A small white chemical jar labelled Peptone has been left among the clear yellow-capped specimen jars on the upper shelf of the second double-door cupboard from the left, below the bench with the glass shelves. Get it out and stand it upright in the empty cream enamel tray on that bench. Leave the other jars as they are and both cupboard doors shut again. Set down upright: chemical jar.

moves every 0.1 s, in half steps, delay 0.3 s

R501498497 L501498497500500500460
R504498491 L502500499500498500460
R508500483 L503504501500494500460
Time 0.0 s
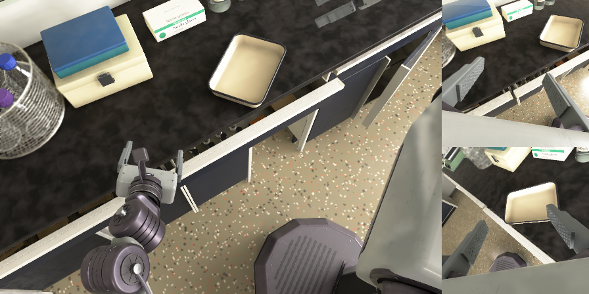C564 R550655423417556499516525595104e648625378 L448663330491552585595529492104e471647214

R518504468 L505512504499490503460
R529506452 L507518507499484503460
R540508435 L510524513498478504461
R547512424 L513526513496474505500
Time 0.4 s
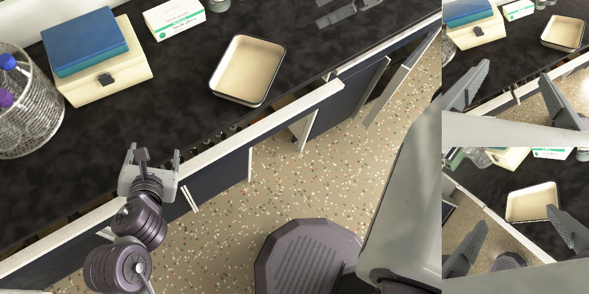C564 R550655422417556499516526595104e649625377 L449664330489552585595529494082e471648214

R549514416 L515528512493472507500
R548514414 L516526511491470505500
R548514414 L517524508490468504500
R549514416 L518522506490468504500
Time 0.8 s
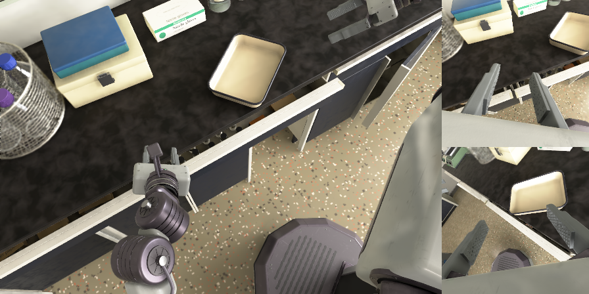C564 R558658409417556499516525595104e654629367 L450669333476553581594532507046e476653217

R546512422 L517516501491468501500
R541512430 L518512498493468497500
R532510442 L515508498499468494500
R522506460 L516506495502472492500
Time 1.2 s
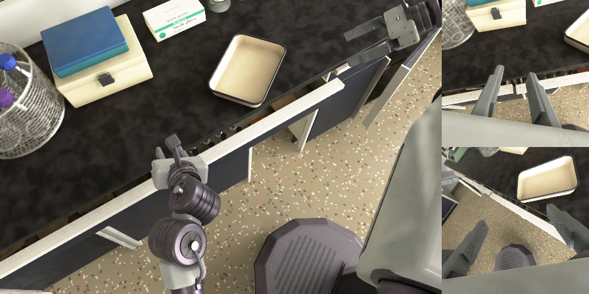C564 R567661394417556499516525595104e661633349 L453673335459557571590536524038e483660223

R511502477 L511500491510476489500
L507496489517482489500
L502498487520488490500
R501498497 L500498486521494492500
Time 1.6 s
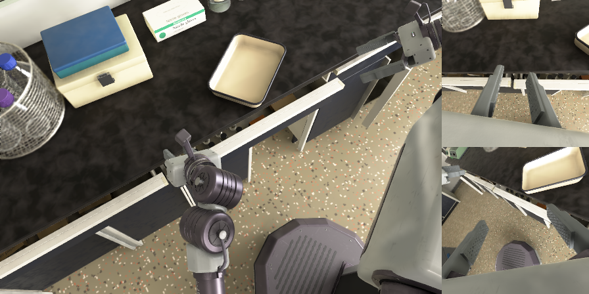C564 R573662384417556499516525595104e664633335 L457675335448560561585532541038e485663227

L500498488520498495500
L501496490515500498500
hold
hold
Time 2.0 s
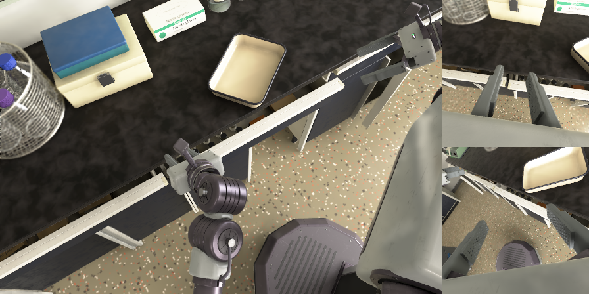C564 R573662383417556499516526595104e665633334 L457675333447556564584520551038e478657222

hold
hold
hold
R501496494 L501498494
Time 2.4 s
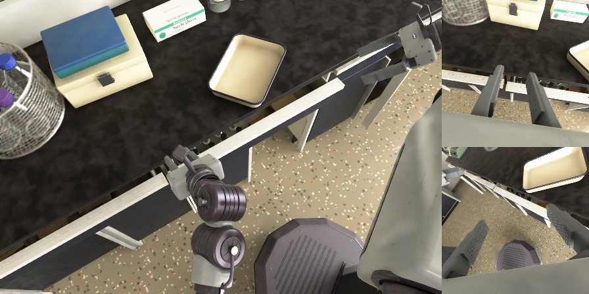C564 R573662383417556499516526595104e665632334 L457675332448553567584518552038e478656219

R503496493
hold
hold
hold
R501500497
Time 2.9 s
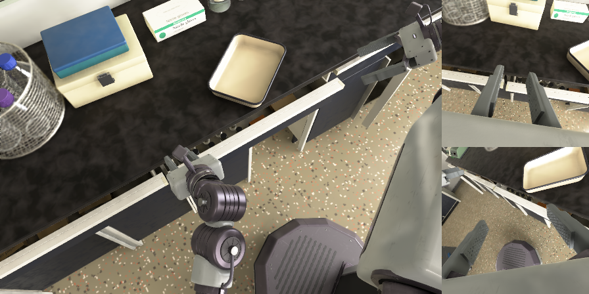C564 R573662383417556499516526595104e665632334 L457675332448553567584518551038e478656218

R501502497 L502502496
R501508497e500512500 L502508496e497508499
R501516497e500520500 L502516496e497516499
R501524497e500530500 L501524497e496526500
R501530497e500534500 L501530497e498532501
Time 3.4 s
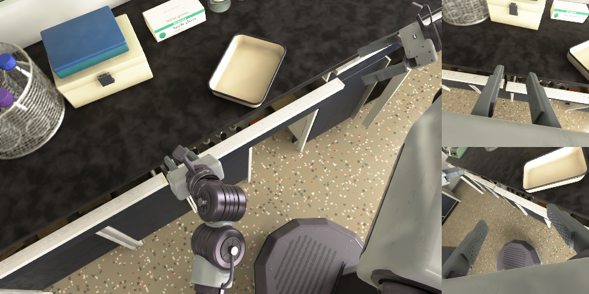C564 R573663383417556499516526595104e665632334 L457675332448553567584518551038e478656218

R501536497e500540500 L501538497e500540500
R501544497e500544500 L501544497e502544499
R501550497e499548498 L501550497e502548499
R501556497e498552497 L501556497e502550499
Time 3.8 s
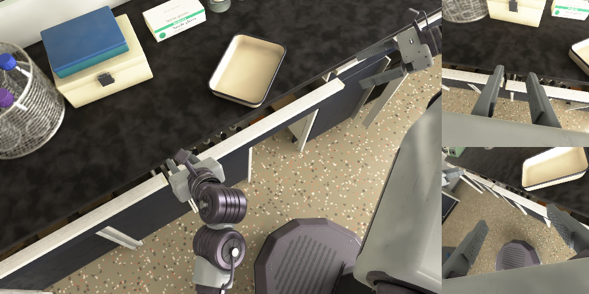C564 R573667383417556499516526595104e665637334 L457680332448553567584518551038e478660218

R501554497e498552497 L501554497e502550499
R501550497e499550498 L501552497e502548499
R501544497e500546500 L501544497e500546500
R502544496e500546500 L501544497e500546500
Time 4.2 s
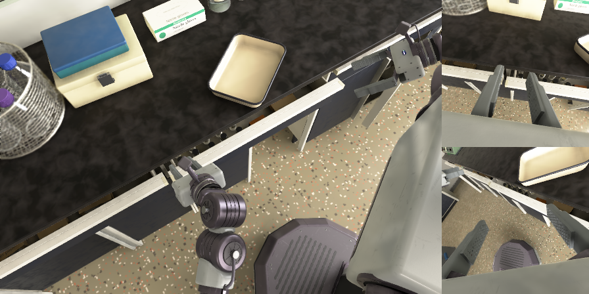C564 R573677383417556499516526595104e664647333 L457690332448553567584518552038e478669218

R502542496e500544500 L501540497e500546500
R501542497e500544500 L501542497e500546500
R501540497e501544502 L503542498e498544501
R501544497e500546500 L503546498e500546500
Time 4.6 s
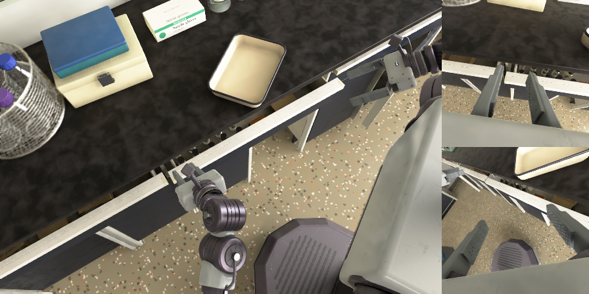C564 R573687383417556499516526595104e664656333 L457699332448553567584518551038e478678218

R501544497e500546500 L501542497e500546500
R501544497e500544500 L501542497e500546500
R501546497e500546500 L501546497e500546500
R502544499e500546500 L501544497e500546500
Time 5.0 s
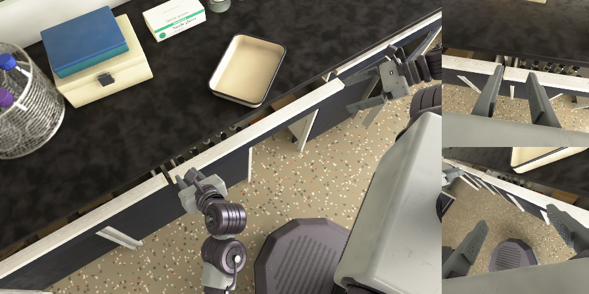C564 R573695383417556499516526595104e664665333 L457708332448553567584518551038e478687218

R502544499e500546500 L501544497e500546500
R501542497e500546500 L501542497e500546500
R501542497e500544500 L502542499e500544500
R501542497e500544500 L501542497e500544500
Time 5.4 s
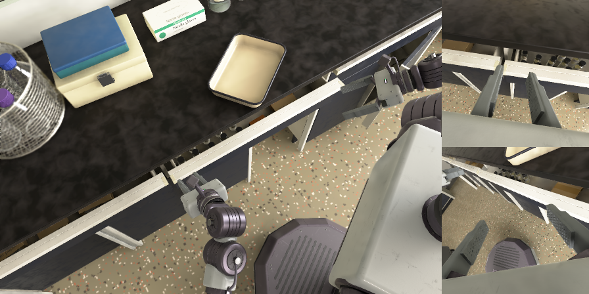C564 R573704383417556499516526595104e664673333 L457717332448553567584518551038e478696218

R501542497e500544500 L501544497e500544500
R501542497e500544500 L501542497e500544500
R501542497e500544500 L502542499e500544500
R502542499e500544500 L502542499e500544500
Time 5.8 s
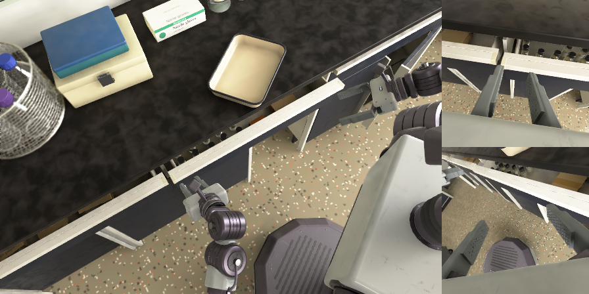C564 R573713383417556499516526595104e664682333 L457725332448553567584518551038e478704218

R501542497e500544500 L501542497e500544500
R501542497e500544500 L501542497e500544500
R501540497e500542500 L501540497e500544500
R502540499e500542500 L501540497e498544501
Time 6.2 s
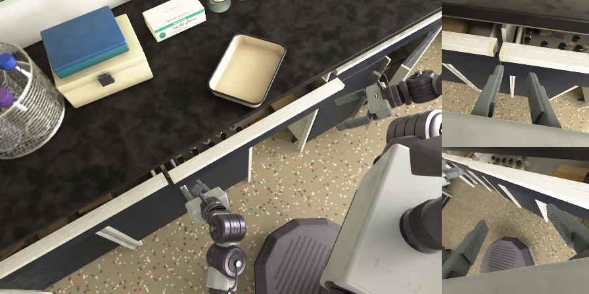C564 R573721383417556499516526595104e664691333 L457734332448553567584518551038e478713218

R502542499e500544500 L499542498e500544500
R501546497e500546500 L499546498e500546500
R501546497e500546500 L502546499e500546500
R501544497e500546500 L502544499e500546500
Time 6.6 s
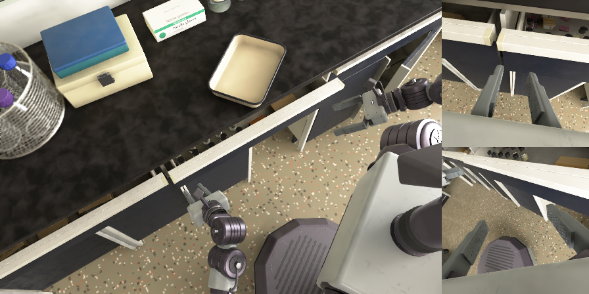C564 R573730383417556499516526595104e664699333 L457742332448553567584518551038e478721218

R501542497e500544500 L502542499e500544500
R501540497e500544500 L501540497e500544500
R501542497e500544500 L501542497e500544500
R502542499e500544500 L501542497e499544498
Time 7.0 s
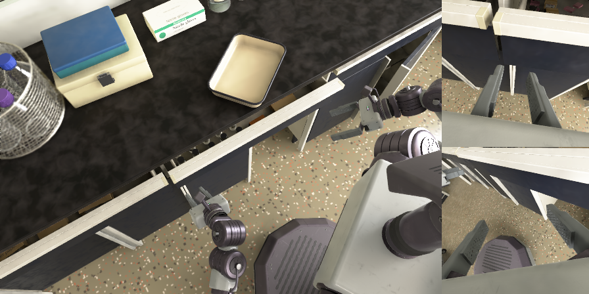C564 R573739383417556499516526595104e664708333 L457751332448553567584518551038e478730218

R502542499e500544500 L501544497e500544500
R502540499e500542500 L501542497e500544500
R501542497e500544500 L501542497e500544500
R499542498e500544500 L500540500e498544501
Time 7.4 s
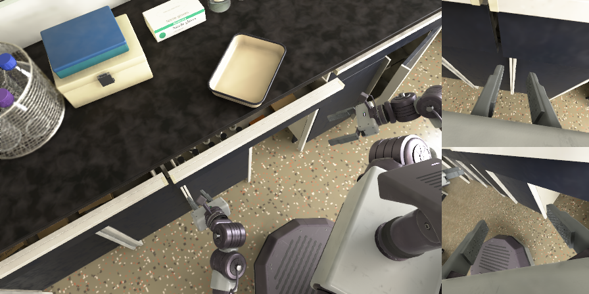C564 R573747383417556499516526595104e664717333 L457760332448553567584518551038e478739218

R499536498e501542502 L500536500e498542501
R501530497e504538502 L500530500e497542502
R501522497e504528502 L501522497e497532499
R501514497e503518501 L501512497e497518499
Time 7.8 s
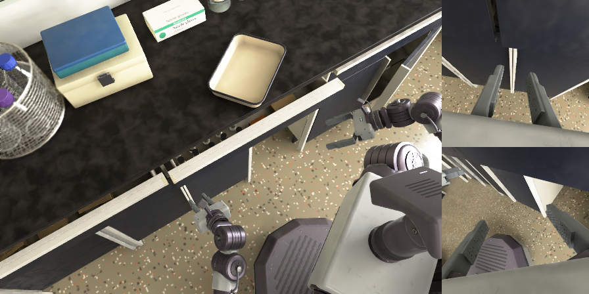C564 R573755383417556499516526595104e664725333 L457768331448553567584518551038e478747218

L501506497
hold
hold
hold
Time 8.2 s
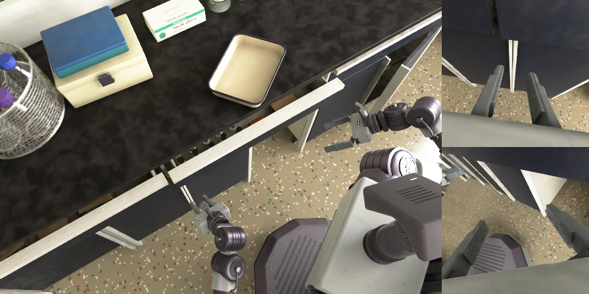C564 R573760383417556499516526595104e665731334 L457773332448553567584518552038e478753218

L494518506502500496500
L485540514504500495500
L474566523505500492500
L471580530506502491500
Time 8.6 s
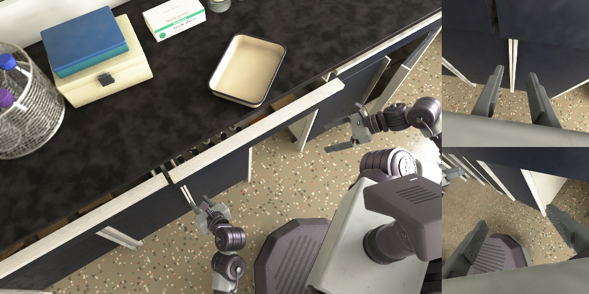C564 R573761383417556499516526595104e665731334 L457773332448553567584518551038e478754218

L469590533507502489500
L469592533507502489500
L467592534507500489500
L467590534505502490500
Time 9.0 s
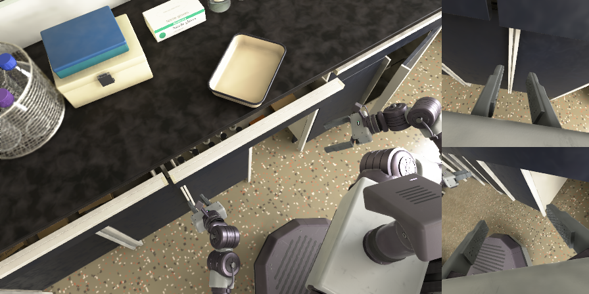C564 R573761383417556499516526595104e665731334 L453784336450553568585512552038e479755220

L468584536505502490500
L468574539505502492500
L468560543
L468544543
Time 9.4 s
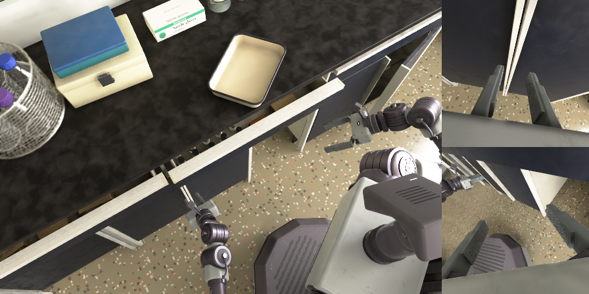C564 R573761383417556499516526595104e665731334 L447802343455554571586504551038e481758227

L473524540
L477510531500498500486
L479500515
L479498501
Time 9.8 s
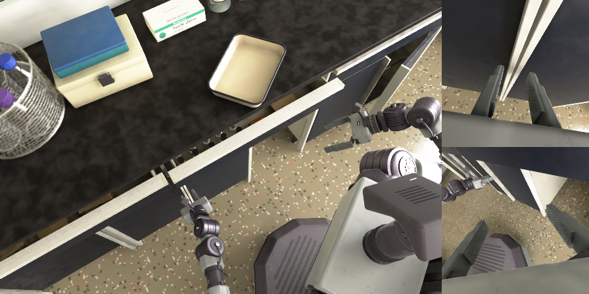C564 R573761383417556499516526595104e665731334 L440815351457554573586500551038e483759238

L480498491
L476496484500500500500
L477496474
R499498498 L485496465
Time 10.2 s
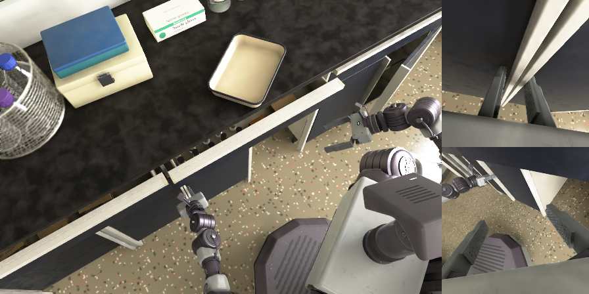C564 R573761383417556499516526595104e665731333 L437816355457554572586500551027e482758244

L496496448
L508496434500494500500
L522496425500492500507
L529496426e522518425
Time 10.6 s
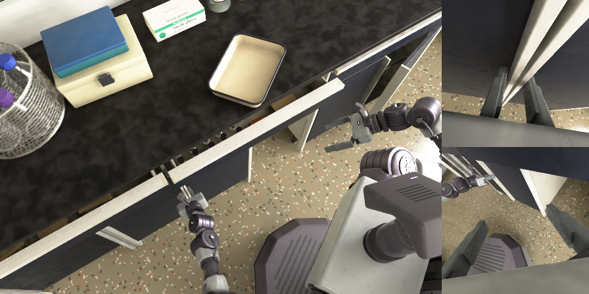C564 R574761383417556499516526595104e665731333 L437816355459554573587499549027e482757243

L537496427500492500500e527518427
R501498497 L540496435500494500540e526514435
L538498455500500500540e511504453
L542500481499512498536
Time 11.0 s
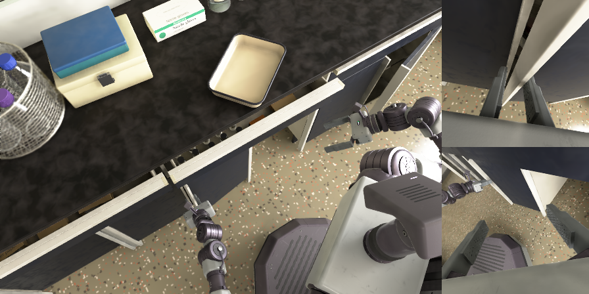C564 R573761383417556499516526595104e665731334 L445816345458555573587500550027e484760232

L533500501499522498500
L522498510500530500500
L509500506500536500500
L499498503500542500500
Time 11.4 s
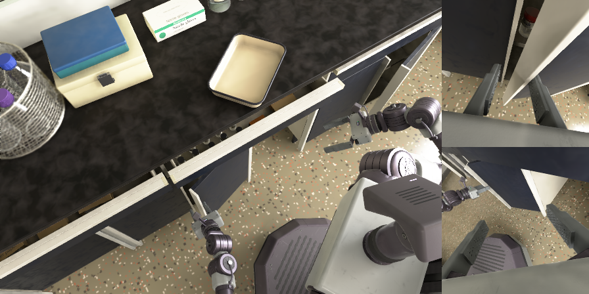C564 R573761383417556499516525595104e665731334 L453816337459555573587500550051e487762222

L491498501500542500500
L488498503500542500500
L493498511500542500500
L498496515502540499500
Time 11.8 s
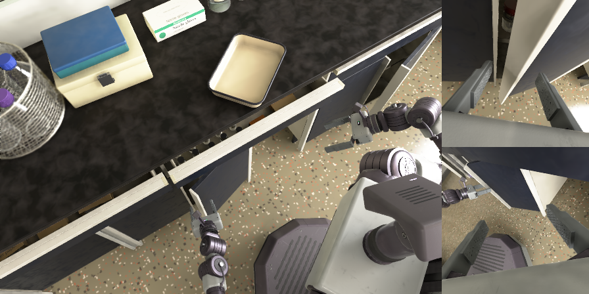C564 R574761383417556499516526595104e665731333 L456816339476555580596500529075e481757221

L514496522502538499500
L530498519502534499500
L549496503502524499500
L565498479502514499500
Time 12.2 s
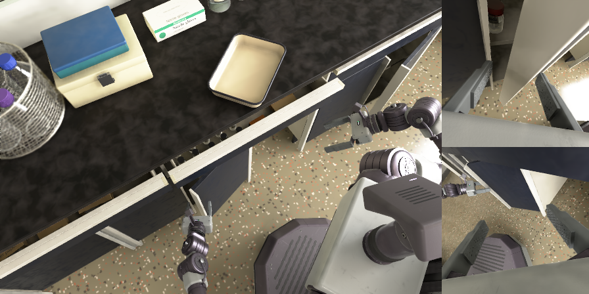C564 R573761383417556499516526595104e665731334 L454816341499555584600500502075e473750226

L574498459500504500500
L581500452500498500500
L584500453500494500500
L582500454502494499500
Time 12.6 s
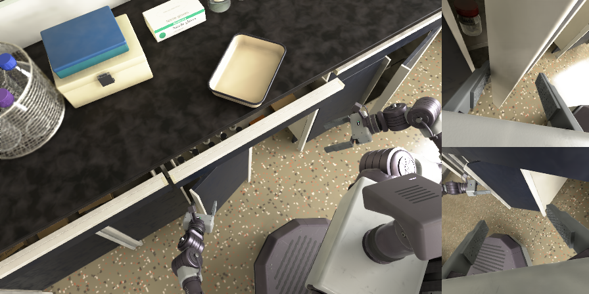C564 R573761383417556499516526595104e665731334 L462816341513554583599500485075e471748229

L584498457502494499500
L586498461502494499500
L588500467500494500500
L587500474500494500500
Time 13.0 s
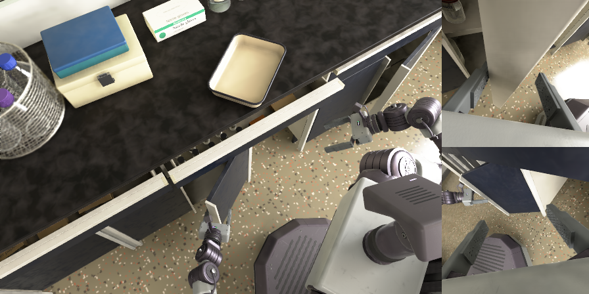C564 R573761383417556499516526595104e665731333 L477816332510554583599500488075e476751215

L591500479500494500500
L591498484502494499500
L590500489502494499500
L587500493500492500500
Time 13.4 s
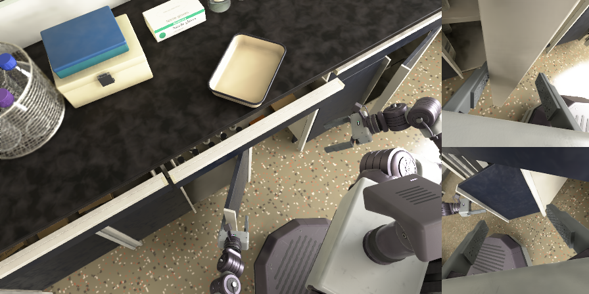C564 R573761383417556499516526595104e665731334 L493816326507554584600500492075e484755206

L583500498500492500500
L577498502499494498500
L559500504
L540500504500498500500
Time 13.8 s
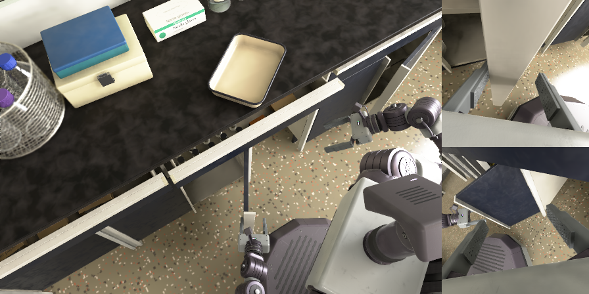C564 R573761383417556499516526595104e665731334 L510816323502554584600500497075e495761203

L517500501
hold
hold
hold
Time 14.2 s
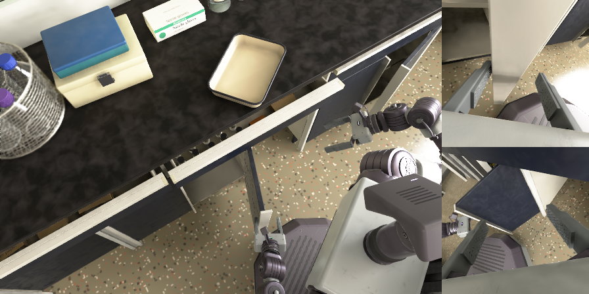C564 R574761383417556499516526595104e665731334 L522816324500554584600500500075e504766203

hold
hold
L498500501
hold
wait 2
